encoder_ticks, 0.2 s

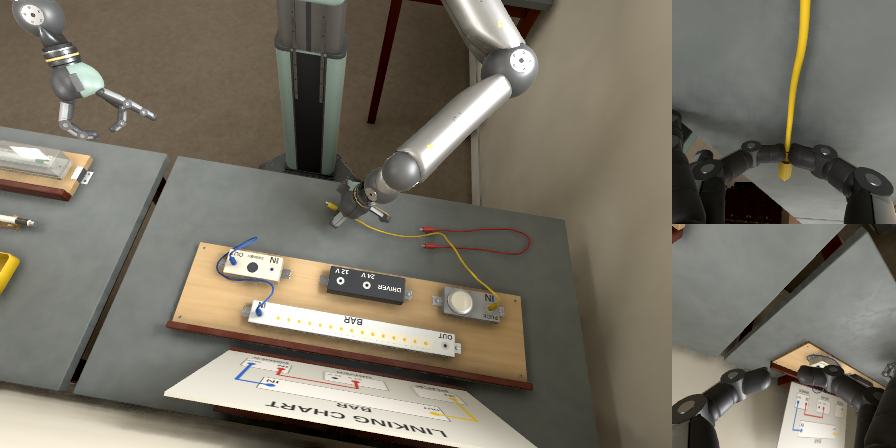R joints 91 91 -101 126 -48 -5 -15, 477 -347 1063, 44 31 -84, -69 72 -10, 22, tips 0 -21 129, 23 103 129, 0 19 131, -23 103 129. L joints 61 45 -87 89 -66 4 -69, 457 180 872, -19 -37 -91, 94 -33 -6, 0, tips 0 12 128, 23 -96 135, 0 -6 129, -23 -79 144. Torso joints 862. Base. Camera 937 195 1722, -46 -2 -89, -16 99 6
3079,3083,895,3478,1500,1995,1881,22,0,-21,129,23,103,129,0,19,131,-23,103,129,2745,2565,1063,3062,1293,2098,1258,0,0,12,128,23,-96,135,0,-6,129,-23,-79,144,862,0,0,2048

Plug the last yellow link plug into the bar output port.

3078,3083,895,3478,1500,1995,1881,23,0,-21,129,23,103,129,0,19,131,-23,102,129,2754,2574,1070,3080,1284,2100,1268,0,0,7,126,23,-89,140,0,4,125,-23,-77,146,862,0,0,2048
